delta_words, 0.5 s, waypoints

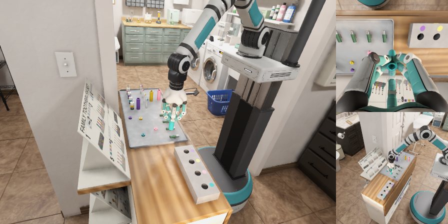R 62 473 717, 0 100 1, -60 1 -80, 17, tips 0 -16 146, 16 -5 146, 10 14 146, -10 14 147, -16 -5 146. Base. Camera 632, 5 53 85, 100 -9 0

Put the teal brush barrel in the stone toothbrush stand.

R right 86 up 1 near 180 tipaway 0 close 14t500515491i480508487m488481486r512479485l520510486 B500500500
